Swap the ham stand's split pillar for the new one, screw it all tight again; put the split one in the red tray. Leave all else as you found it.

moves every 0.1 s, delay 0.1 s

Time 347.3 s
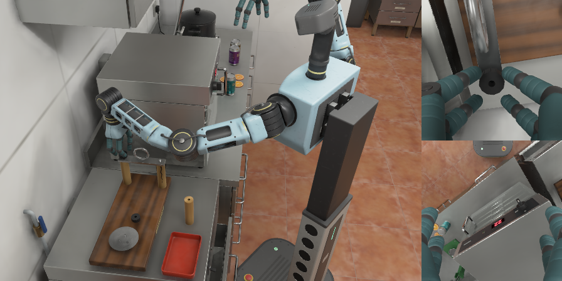C539 R539642603501600500433501426112t519434631i519566631m481566631r481434631e605625615 L422741533507600499451502413021t518518631i519481631m481482631r481519631e483703495

L502499500506575499500
L501499500505575499500
L502499500505575499500
L502499500505575500500
L502499500506575500500
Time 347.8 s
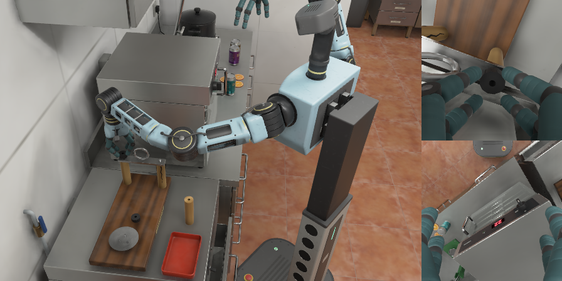C539 R539642603501600500433501426112t519434631i519566631m481566631r481434631e605625615 L422741533507600499400507498021t518518631i519482631m481482631r481519631e483701495

L502498500506575500500
L502498500506575499500
L502499500505575499500
L502499500505575500500
L502499500505575500500
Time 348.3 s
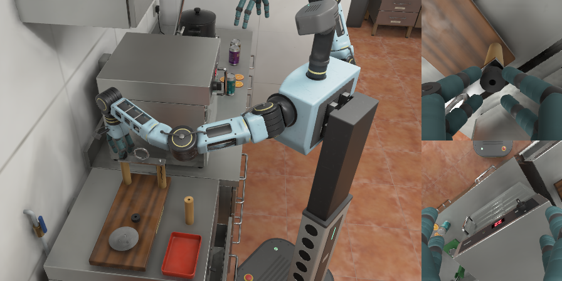C539 R539642603501600500433501426112t519434631i519566631m481566631r481434631e605625615 L422741533507600499449505586021t518518631i519482631m481482631r481519631e483699494

L502499500506575500500
L502499499505575499500
L502499499505575499500
L502499500505575499500
L502499500506574499500
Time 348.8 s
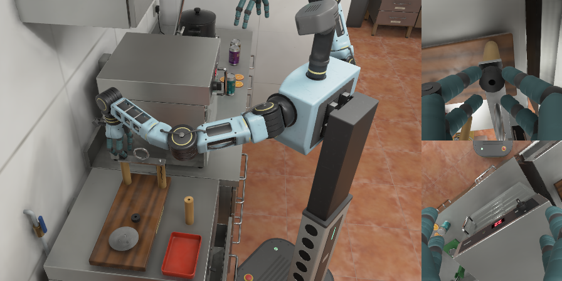C539 R539642603501600500433501426112t519434631i519566631m481566631r481434631e605625615 L422741533507600499548498588021t518518631i519482631m481482631r481519631e483698493

L502499500506575499500
L502499500506574500500
L502502500505568500500
L502506500504559500500
L502510500503544500500
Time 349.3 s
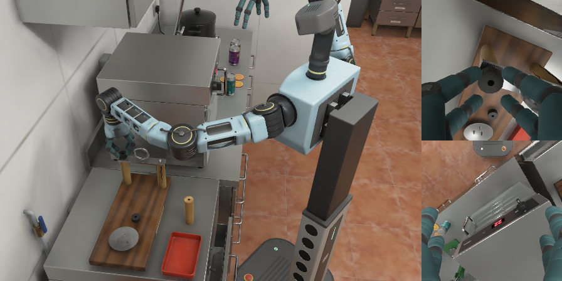C539 R539642603501600500433501426112t519434631i519566631m481566631r481434631e605625615 L422741533507600499600493506021t518518631i519482631m481482631r481519631e483697493

L502511500502530500500
L502508500501516500500
hold
hold
L502499500500501500500
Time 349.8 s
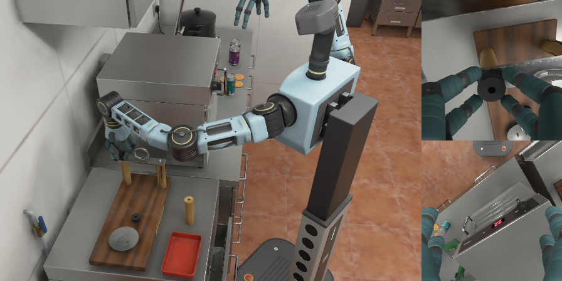C539 R539642603501600500433501426112t519434631i519566631m481566631r481434631e605625615 L422745533507600499596493472021t518518631i519482631m481482631r481519631e483698492

hold
hold
hold
L502499500500499500500t500495500i500505500m500505500r500495500
L502499500500498500500
L502499500500496500500t500495500m500505500r500495500
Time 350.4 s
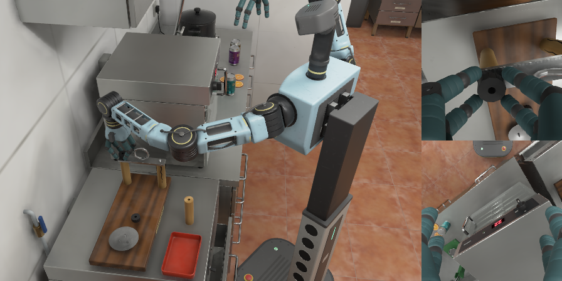C539 R539642603501600500433501426112t519434631i519566631m481566631r481434631e605625615 L422745533507600499596493472017t518516631i519483631m481483631r481517631e483698493

L502499500500493500500t500495500i500505500m500505500r500495500
L502499500499483500500t500499500i500505500m500501500r500495500
L502499500498471500500t500501500r500495500
L502499500497454501500i500505500r500495500
L502499500496441501500i500505500r500494500e499505504
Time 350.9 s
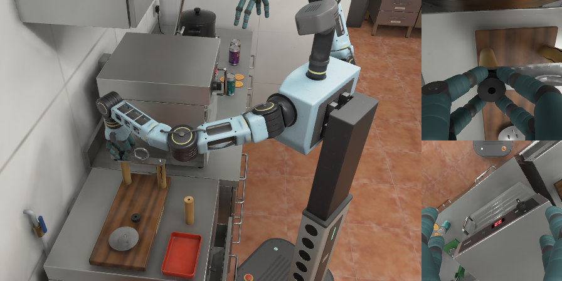C539 R539642603501600500433501426112t519434631i519566631m481566631r481434631e605625615 L422745533507600499599493493008t519514631i519489631m481486631r481511631e483698493

L502499500495432501500i500505500r500494500
L502499500495427500500t500499500m500501500r500496499
L502500500494426500500t500495499i500507497m500507498r500492497
L502500499494425501500t500492497i500512494m500512495r500487493
L502500500494426501500t500490496i500515492m500515494r500484492
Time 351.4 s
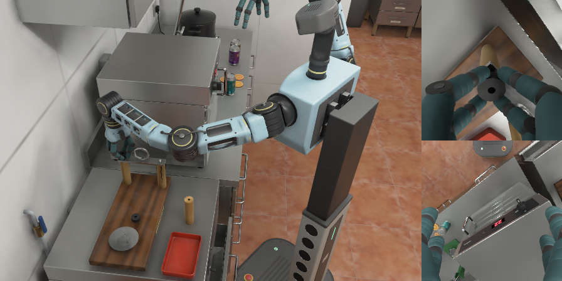C539 R539642603501600500433501426112t519434631i519566631m481566631r481434631e605625615 L422745533507600499555497583003t519511631i519492631m481490631r481509632e483700494

L502499500495426501500r500484492
L502499500495425501500
L502498500495425501500i500513494
L502498500494425501500
L502498500494426500500
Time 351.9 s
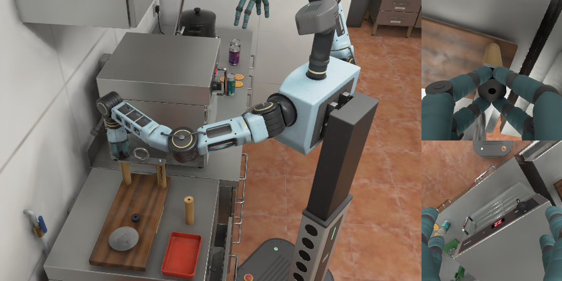C539 R539642603501600500433501426112t519434631i519566631m481566631r481434631e605625615 L422745533507600500466503594000t519509629i519493631m481492630r481508632e484701494

L502499500495426500500
L502499500495425501500
L502498500494425501500
L502498500494425501500
L502498500494425500500e501506506
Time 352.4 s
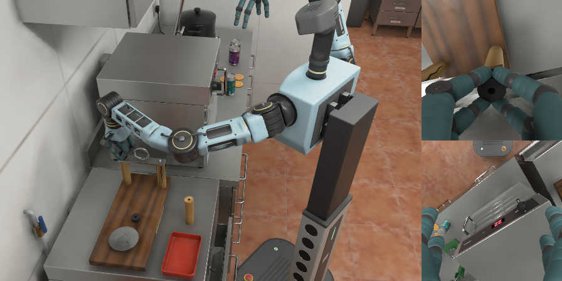C539 R539642603501600500433501426112t519434631i519566631m481566631r481434631e605625615 L422745533507600500402507518000t519508629i519492631m481492630r481507631e484702494

L502498500494426500500
L502498500494426500500
L502498500494426500500
L503498500494425501500
L503499500495425501500
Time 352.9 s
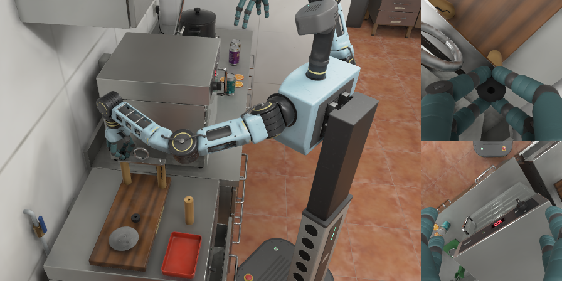C539 R539642603501600500433501426112t519434631i519566631m481566631r481434631e605625615 L422745533507600499434504425000t519508629i519492631m481492630r481506631e484704495

L503499500495425500500
L502498500495426500500
L502498500495426499500
L502498500495429500500
L502499500496448500500
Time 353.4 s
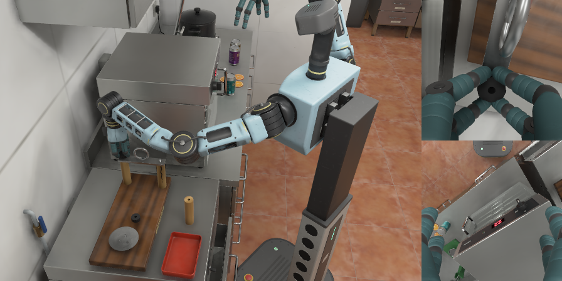C539 R539642603501600500433501426112t519434631i519566631m481566631r481434631e605625615 L422745533507600499531497405000t519508629i519492631m481492630r481506631e484705496

L502499500498470500500
hold
hold
hold
hold
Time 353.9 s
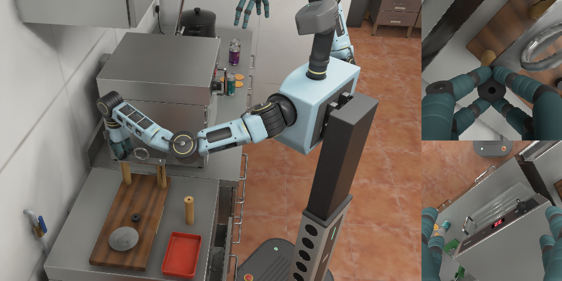C539 R539642603501600500433501426112t519434631i519566631m481566631r481434631e605625615 L422745533507600499562495422000t519508629i519492631m481492630r481506631e484706496

L502498500t499497498i500512494m500508496r500489494
L502497500t499502500i500503497m500501499r500498498
L502493500500503500500t499508501i500493499m500493501r500508500
L503489500501507500500t499509502i500490500m500490502r500511501
L503487500501518500500t500509501i500490500m500489502r500511500
L503488499502531500500t500506501i500492500r500509500
L502492499503548500500t500502500i500497500m500497500r500503500
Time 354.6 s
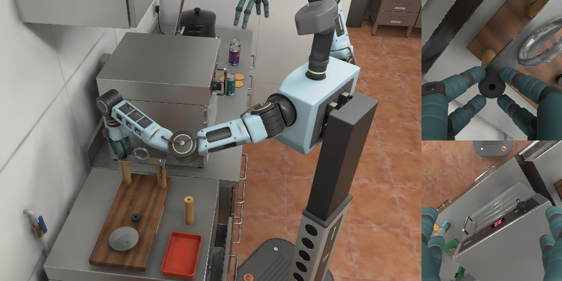C539 R539642603501600500433501426112t519434631i519566631m481566631r481434631e605625615 L422742533507600499553496415019t519518631i519483631m481483631r481517631e484704496

L502495500504561500500t500499500
L501498500504570500500i500501500r500499500e500498500
L502499500504573500500r500499500
L502499500504575500500i500501500r500499500
L502499500505575500500
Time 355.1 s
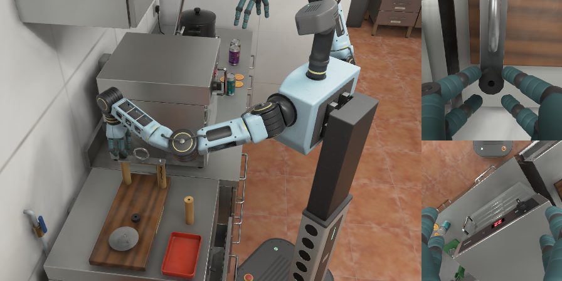C539 R539642603501600500433501426112t519434631i519566631m481566631r481434631e605625615 L422741533506600499470501405021t519518631i519481631m481482631r481519631e484703495

L502499500505575501500
L502499500504575501500
L502499500504575501500
L502499500503575501500
L502499500503575501500
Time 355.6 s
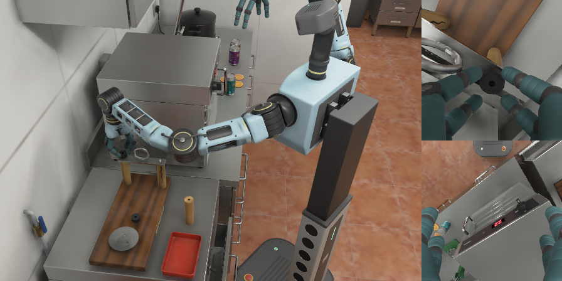C539 R539642603501600500433501426112t519434631i519566631m481566631r481434631e605625615 L422741533505600500403504478020t519518631i519482631m481482631r481518631e484701493

L503499500503575501500
L502498500503575500500
L502499500503575500500
L502499500503575501500
L502499500503576501500
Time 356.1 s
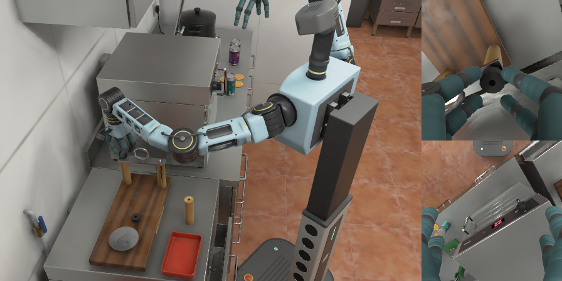C539 R539642603501600500433501426112t519434631i519566631m481566631r481434631e605625615 L422741533504600499432503573020t519518631i519482631m481482631r481518631e484700492

L502498500502576501500
L502498499502575501500
L502499500502575501500
L502499500502575501500
L502499500502575501500
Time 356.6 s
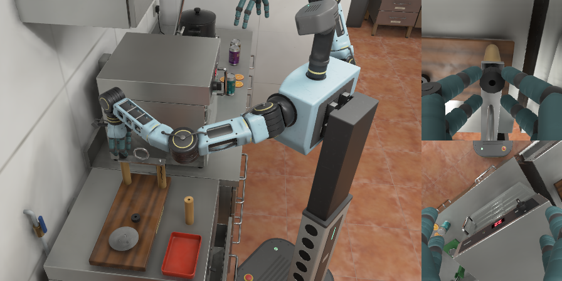C539 R539642603501600500433501426112t519434631i519566631m481566631r481434631e605625615 L422741533502600500529500596020t519518631i519482631m481482631r481518631e484698490

L502499500501575501500
L502499499501575501500
L502499500501574501500
L502503500501568500500
L502507500500560500500
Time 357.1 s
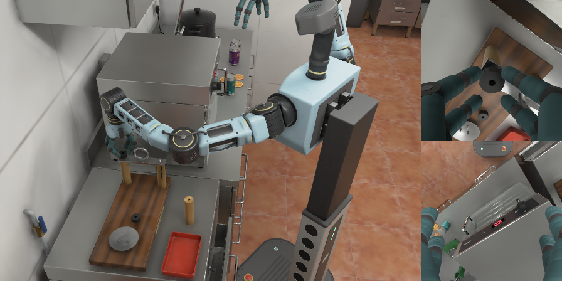C539 R539642603501600500433501426112t519434631i519566631m481566631r481434631e605625615 L422741533501600500597499523020t519518631i519482631m481482631r481518631e484697489

L502510500500545500500
L502511500500530501500
L502508500500517501500
hold
hold
